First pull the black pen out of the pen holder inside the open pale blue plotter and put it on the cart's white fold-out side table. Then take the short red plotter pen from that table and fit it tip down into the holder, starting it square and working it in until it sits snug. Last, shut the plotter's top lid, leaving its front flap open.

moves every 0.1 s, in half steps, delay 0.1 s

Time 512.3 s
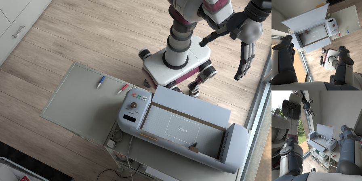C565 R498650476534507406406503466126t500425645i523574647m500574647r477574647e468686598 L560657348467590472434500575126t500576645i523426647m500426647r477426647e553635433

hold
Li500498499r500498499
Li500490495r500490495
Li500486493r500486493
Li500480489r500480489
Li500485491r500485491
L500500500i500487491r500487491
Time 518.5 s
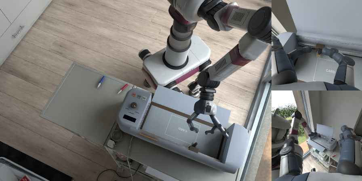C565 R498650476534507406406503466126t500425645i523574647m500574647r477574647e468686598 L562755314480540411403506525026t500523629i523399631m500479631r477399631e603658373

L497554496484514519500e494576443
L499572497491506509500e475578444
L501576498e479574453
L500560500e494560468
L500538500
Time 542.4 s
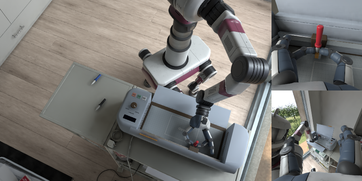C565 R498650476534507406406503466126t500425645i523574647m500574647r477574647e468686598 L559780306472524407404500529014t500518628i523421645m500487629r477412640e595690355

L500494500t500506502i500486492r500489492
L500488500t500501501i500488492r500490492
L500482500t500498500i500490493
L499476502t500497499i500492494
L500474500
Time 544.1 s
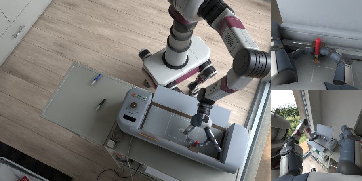C565 R498650476534507406406503466126t500425645i523574647m500574647r477574647e468686598 L559773306472523407404500529012t500517629i523400632m500487630r477398629e595683357

Lt500497500m500505500
Lt500500499m500501500
Lt500496497i500499499m500508495r500503503
L501502498t500491494i500502502m500515489r500506505
L501504498t500488493i500505504m500519487
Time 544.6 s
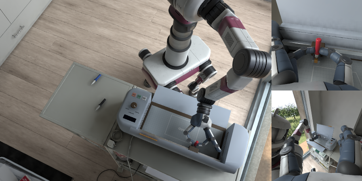C565 R498650476534507406406503466126t500425645i523574647m500574647r477574647e468686598 L558773305472523407404500529007t500515628i523401633m500491629r477400631e595683357

L501508498i500506505m500517489r500506505
L500512500t500487492i500506505m500517490r500506505
L500512500i500506504r500507505
L501512498t500487492r500506505
L501510498
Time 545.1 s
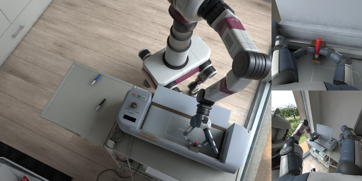C565 R498650476534507406406503466126t500425645i523574647m500574647r477574647e468686598 L558775305472523407404500529005t500515628i523413641m500492629r477409639e595685356

L503512504r500503502
L502514501
L502516496
L500518496m500518489r500498498
L501520498
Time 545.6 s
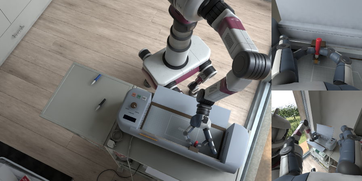C565 R498650477534507406406502466126t500425645i523574647m500574647r477574647e468686598 L558775305472522407404500529005t500515628i523415643m500492629r477415642e595686356

L503522499
hold
hold
L504522497503492499500
L503522499503484499500
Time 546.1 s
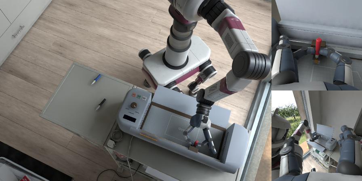C565 R498650477534507406406503466126t500425645i523574647m500574647r477574647e468686598 L558775306473522406404500527005t500515628i523415643m500492629r477416643e595686356

L504522500504478497500
L504522500504476497500
L505522498503480499500
L502512496500486500500
L502502501500498500500
